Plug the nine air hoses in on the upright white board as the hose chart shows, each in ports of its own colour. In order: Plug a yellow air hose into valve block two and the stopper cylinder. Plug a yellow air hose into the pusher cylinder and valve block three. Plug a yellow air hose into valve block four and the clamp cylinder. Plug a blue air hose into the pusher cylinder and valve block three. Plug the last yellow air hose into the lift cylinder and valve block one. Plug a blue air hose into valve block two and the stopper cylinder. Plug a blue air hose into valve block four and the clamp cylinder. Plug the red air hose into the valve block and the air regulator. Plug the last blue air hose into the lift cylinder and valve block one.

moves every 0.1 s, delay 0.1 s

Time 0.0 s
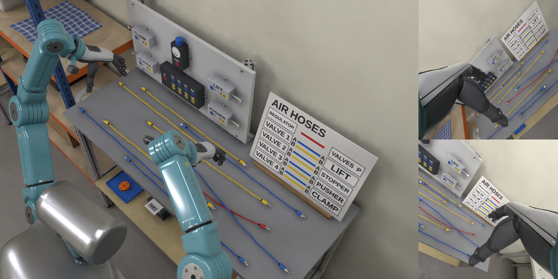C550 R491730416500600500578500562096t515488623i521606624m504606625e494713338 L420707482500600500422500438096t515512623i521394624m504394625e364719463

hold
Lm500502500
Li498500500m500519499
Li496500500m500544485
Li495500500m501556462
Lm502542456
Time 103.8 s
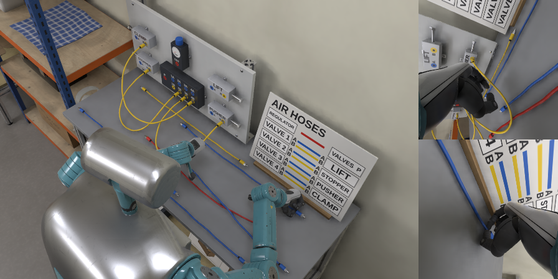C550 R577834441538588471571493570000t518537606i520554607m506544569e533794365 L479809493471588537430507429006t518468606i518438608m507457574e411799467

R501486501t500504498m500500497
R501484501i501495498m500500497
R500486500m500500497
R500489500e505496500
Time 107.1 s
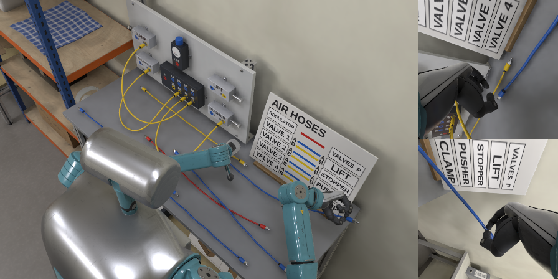C550 R602781404561560448568494573000t518537606i519554608m506545562e555776344 L513821499471588538429507430006t517468606i518438608m507457574e438794462

L503520506500503500500
L502521504500502500500e497502501
L502519502501502500500
L501517501
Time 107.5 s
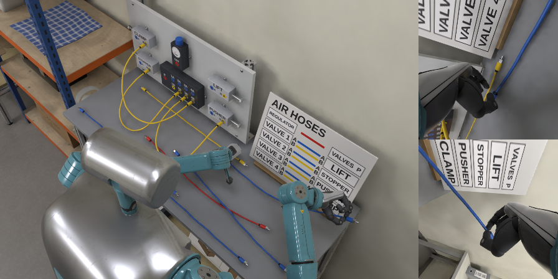C550 R602781404561560448568494573000t518537606i519554608m506545562e555776344 L514829501472588539426507433006t518468606i518438608m507457574e437795462

L500513500
L500509500
L500505500
Lt501500501
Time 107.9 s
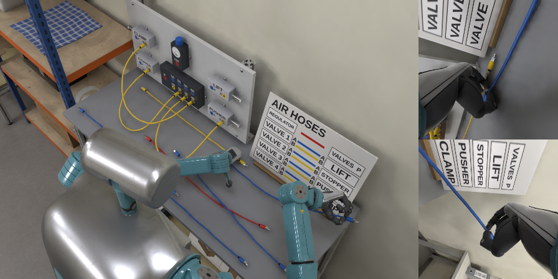C550 R602781404561560448568494573000t518537606i519554608m506545562e555776344 L514834501473588540426507433006t517468606i518438608m507457574e436795461

Lt501500501
hold
Lt502500501
Lt501498501i500503500
Lt501496501i500505500
hold
Lt501497500i500505500
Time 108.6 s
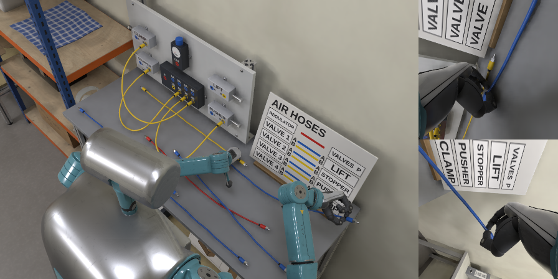C550 R602781404561560448568494573000t518537606i519554608m506545562e555776344 L514834501473588540426507434002t516466606i518441608m507457574e436795461

Lt501498500i501505500
Lt501498500i501505500
Lt501498500i501505500
Lt500502500
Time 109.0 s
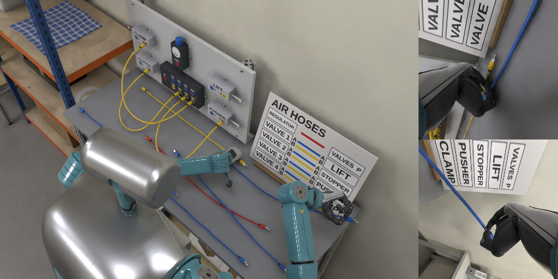C550 R602781404561560448568494573000t518537606i519554608m506545562e555776344 L515834502474588540426508434000t517464606i519445608m507457574e436795461

Lt501499499i500502499
Lt501494497i501506497m500500497
Lt501495498i501504498
L498502499t501495498i501505498m500500497
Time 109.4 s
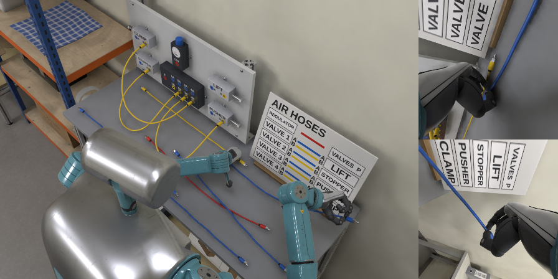C550 R602781404561560448568494573000t518537606i519554608m506545562e555776344 L515834502474588540426508433000t517464606i519446608m507457573e436795461

L498499499t501495498i501506497m500500497
L499495500t501494497m500500497
L500490501i501507496m500500497
L500485500i501506497m500500497
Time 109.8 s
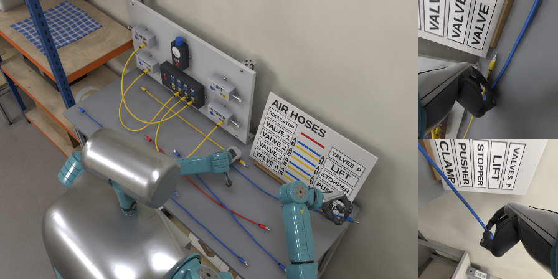C550 R602781404561560448568494573000t518537606i519554608m506545562e555776344 L514832501473588540426507433000t518464606i520447608m507457569e436795461

L500484500t500495498i500505498m500500497
L500487500m500500497
L500491500m500500497
L500495500t501495498
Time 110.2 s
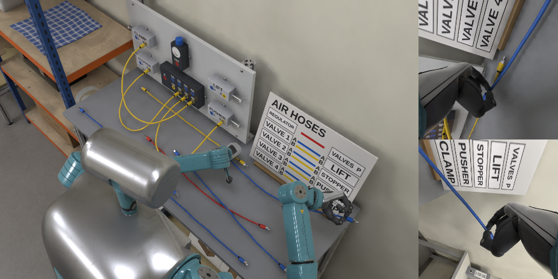C550 R602781404561560448568494573000t518537606i519554608m506545562e555776344 L514827501473588540426507433000t517464606i519447608m507456566e436794462

Li501505497m500499498
hold
Lm500499499
hold
R498500502501499501500 L499498499
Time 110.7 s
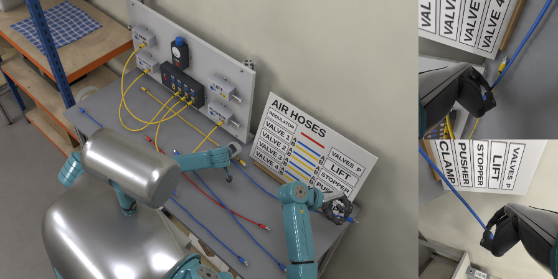C550 R602781404561560448568494573000t518537606i519554608m506545562e555776344 L514826501473588540426507433000t517464606i519447608m507455563e436794463

R495500504501497501500 L498494497499502500500
R489501508501494502500 L495488495499504499500
R483501513501491503500 L492480493500506499500
R477501518502488505500 L490473493500508499500
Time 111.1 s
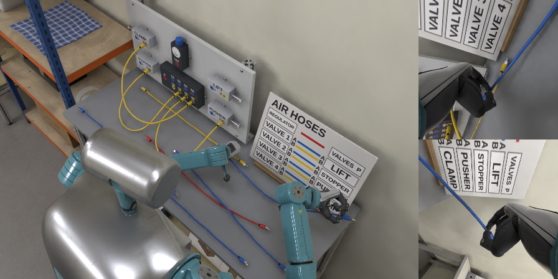C550 R599781407563562453563495577000t518537606i519554608m506545562e555777344 L513822500475588540423508436000t517464606i519447608m507455563e435794463

R472502522503485506500 L490467493499511498500t501494497e484496515
R470502523503483506500 L490464495499514498500t501493497i501507496
R469502524503483506500 L490463498499515498500t501492496
R469502524504483506500 L491464499499516497500t502491496i502508495
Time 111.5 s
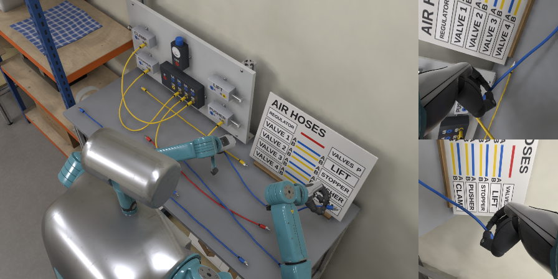C550 R587782417566568470545496589000t518537606i519554608m506545562e554779345 L509808497485589543413510451000t517463606i519447608m507455563e428793469

R469503524504483507500 L492467500499517497500t502490495i502509494
R470503523503483507500e498502504 L492472501499517497500t502489494i502510493
R470502524503483506500 L492478502499516497500
R470502524503483506500 L492484501499516498500
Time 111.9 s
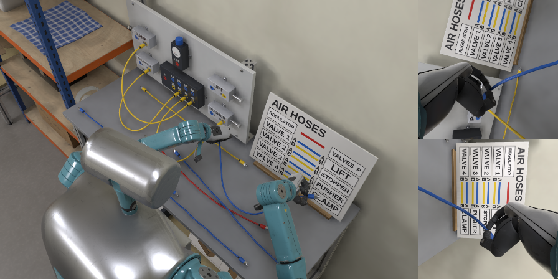C550 R574783428565575490522495597000t518537606i519554608m506545562e552781347 L506795497500590544405513473000t518462606i520447608m507455563e421790475

R470502524503483506500 L492489501499517498500
R470502524503483506500 L492493501499517497500i501510494
R470502524503483507500 L491496501498517497500
R470502524503483507500 L491497501498517497500
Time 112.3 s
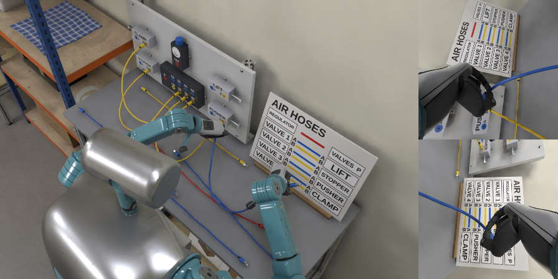C550 R561784439558581508498491600000t518537606i519554608m506545562e550782351 L503790498514590541401517498000t517462606i520447608m507455563e412787480

R470502524504483506500 L492497501499517497500
R470502524504483506500 L492497501499517497500
R470502524503483507500 L492497502499517497500
R471502524503483507500 L492498502499517497500
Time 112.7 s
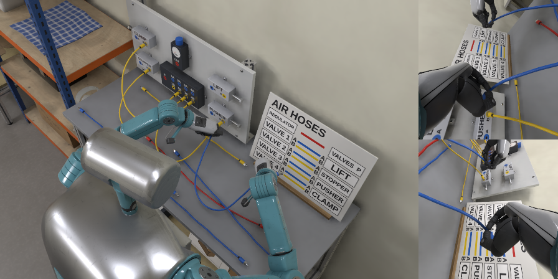C550 R548785450546585525474485596000t518537606i519554608m506545562e548784355 L500789498528590535405521522000t517462606i519447608m507455563e403785482

R470503524503483506500 L492498501499517497500
R470503524504483506500 L491498501499517497500
R470502524504483506500 L491497501499517497500
R472501523503484506500 L493497501498516497500
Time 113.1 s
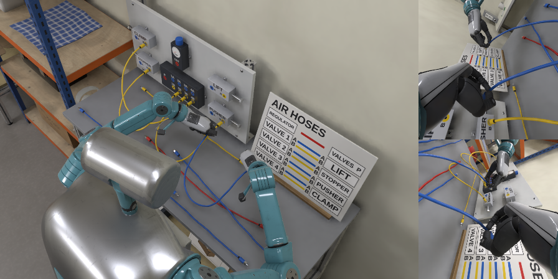C550 R534787461530587539453478586000t518537606i519554608m506545562e546784361 L497788498539588525414525545000t517462606i519447608m507455563e396782484

R476501520503486505500 L494497501499514498500
R481502516502489504500 L495498501499511498500
R487501510501492503500 L496499501499507499500t502492496i502509495
R492500506501495502500 L498500500500504500500t501495497i501506496m500500499
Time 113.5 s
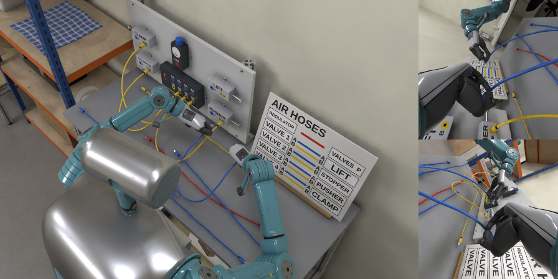C550 R524787469516587546440472575000t518537606i519554608m506545562e543784367 L495787498547587516425529560000t517462606i519447608m507455563e395780484

Lt501496498i501505497
hold
Lt501495498
hold
B500501500
B501508500
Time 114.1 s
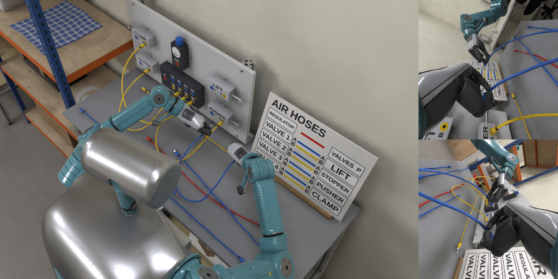C550 R523787470514587547438471573000t518537606i519554608m506545562e542784368 L494787498547587515426529561000t517463606i519447608m507455562e396780484

B504520500
B507534501
L498501503499500499500 B508546501
B509554501
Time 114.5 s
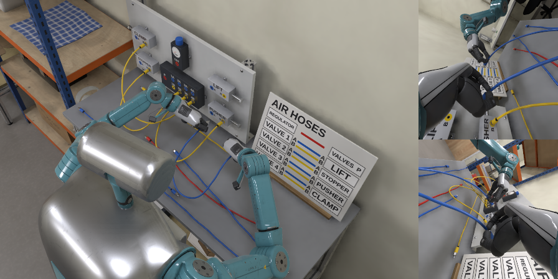C550 R518787476514587547438470572000t518537606i519554608m506545562e537784375 L490787504546587515426529561000t517463606i519447608m507455562e391780491

B510557501
B511557501
B510553501
B508545501
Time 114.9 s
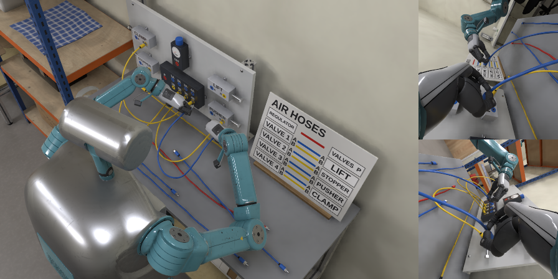C550 R503787498514587547437471572000t518537606i519554608m506545562e523784396 L474787526547587515426530561000t517463606i519447608m507455562e376780512

B506535501
B504522500
B502508500
hold
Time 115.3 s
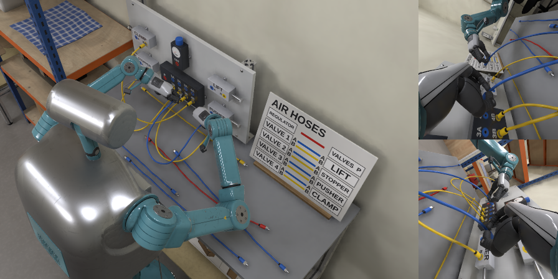C550 R493787512514587547437471572000t518537606i519554608m506545562e513784410 L464787540547587515426530561000t517463606i519447608m507455562e366780525

hold
hold
hold
hold
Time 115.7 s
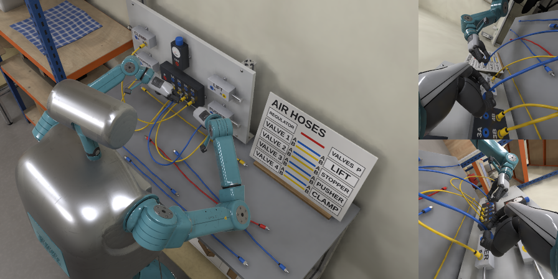C550 R493787511514587547437471572000t518537606i519554608m506545562e514784410 L465787539547587515426530561000t517463606i519447608m507455562e366780525

hold
hold
hold
R498503504 L498500504
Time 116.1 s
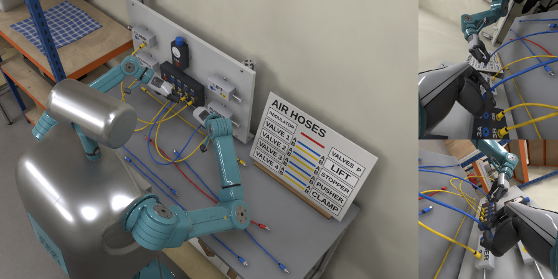C550 R493787512514587547437471572000t518537606i519554608m506545562e513784410 L465787540547587515426530561000t517463606i519447608m507455562e366780525

R495507508 L495500508
R490512514 L491500515
R488516519 L489502520
R489519522 L491504521
